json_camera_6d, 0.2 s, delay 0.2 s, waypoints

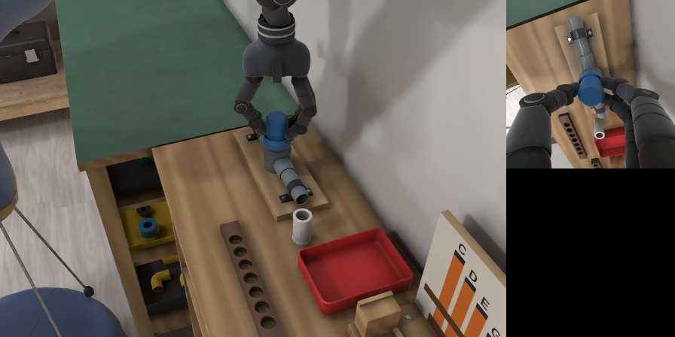R 43 -78 963, 3 75 66, 100 -2 -3, 30, tips 0 -28 176, 15 26 178, -15 24 177. Camera 1466, -3 -75 -66
{"arm": {"position": [0.043, -0.078, 0.963], "rotation": [0.011, -0.661, 0.750, 0.999, -0.016, -0.028], "gripper": 0.030, "thumb": [0.000, -0.028, 0.176], "index": [0.015, 0.026, 0.178], "middle": [-0.015, 0.024, 0.177]}}

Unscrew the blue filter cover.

{"arm": {"position": [0.043, -0.078, 0.962], "rotation": [0.061, -0.656, 0.752, 0.998, 0.016, -0.067], "gripper": 0.016, "thumb": [0.000, -0.022, 0.174], "index": [0.015, 0.022, 0.177], "middle": [-0.015, 0.020, 0.176]}}
